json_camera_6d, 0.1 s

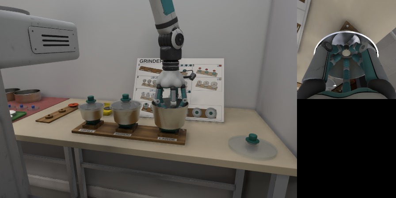R 81 39 722, 1 96 27, -51 24 -83, 34, tips 0 -25 146, 23 -7 147, 15 20 146, -15 20 147, -23 -8 146. Base. Camera 346, -1 -96 -27
{"arm": {"position": [0.081, 0.039, 0.722], "rotation": [0.862, 0.127, -0.491, -0.507, 0.238, -0.829], "gripper": 0.034, "thumb": [0.000, -0.025, 0.146], "index": [0.023, -0.007, 0.147], "middle": [0.015, 0.020, 0.146], "ring": [-0.015, 0.020, 0.147], "little": [-0.023, -0.008, 0.146]}, "base": [0.000, 0.000, 0.000]}

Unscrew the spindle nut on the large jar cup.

{"arm": {"position": [0.081, 0.044, 0.724], "rotation": [0.780, 0.160, -0.605, -0.625, 0.216, -0.750], "gripper": 0.034, "thumb": [0.000, -0.024, 0.147], "index": [0.023, -0.007, 0.146], "middle": [0.014, 0.019, 0.146], "ring": [-0.015, 0.020, 0.147], "little": [-0.024, -0.008, 0.146]}, "base": [0.000, 0.000, 0.000]}
